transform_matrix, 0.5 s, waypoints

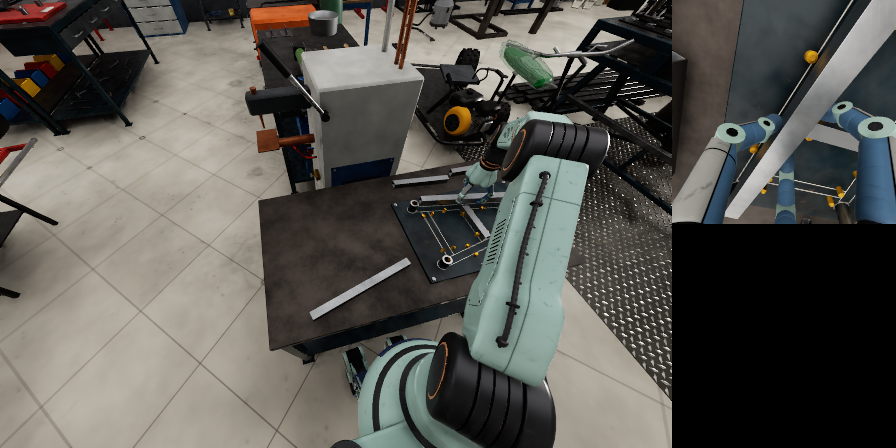R 465 -432 863, -1 0 -100, -98 18 1, 49, tips 0 -11 148, 36 24 146, -35 24 146. Base. Camera 42 192 1510, 54 -14 -83, -25 -97 0
matrix: -0.183 -0.983 -0.006 0.465 -0.983 0.182 0.002 -0.432 0.000 0.007 -1.000 0.863; gripper: 0.049; thumb: 0.000 -0.011 0.148; index: 0.036 0.024 0.146; middle: -0.035 0.024 0.146
base: 0.000 0.000 0.000

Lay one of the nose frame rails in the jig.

matrix: -0.176 -0.984 0.002 0.462 -0.984 0.176 -0.006 -0.428 0.005 -0.003 -1.000 0.853; gripper: 0.034; thumb: 0.000 0.011 0.135; index: 0.039 0.012 0.145; middle: -0.038 0.012 0.145
base: -0.001 0.000 0.000
